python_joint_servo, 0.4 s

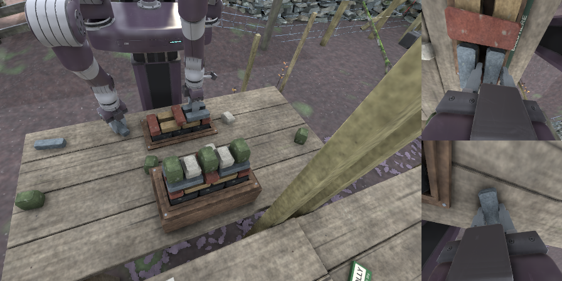R joints 2 61 40 111 0 -33 -38, 233 -196 816, 0 0 -100, 58 -81 0, 33. L joints -21 30 62 107 0 -18 -62, 232 124 883, -1 0 -100, -99 -12 1, 42. Torso joints 853. Base. Camera 877 -15 1513, -57 21 -79, 24 97 8
right.servo_j([0.041, 1.072, 0.699, 1.942, 0.000, -0.574, -0.665])
right.gripper.move(0.033)
left.servo_j([-0.362, 0.521, 1.077, 1.864, -0.003, -0.311, -1.081])
left.gripper.move(0.042)
torso.move(0.853)
base.move(0.000, 0.000, 0.000)

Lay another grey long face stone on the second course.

right.servo_j([0.034, 1.038, 0.699, 1.971, 0.000, -0.570, -0.670])
right.gripper.move(0.023)
left.servo_j([-0.366, 0.503, 1.076, 1.882, 0.009, -0.314, -1.089])
left.gripper.move(0.038)
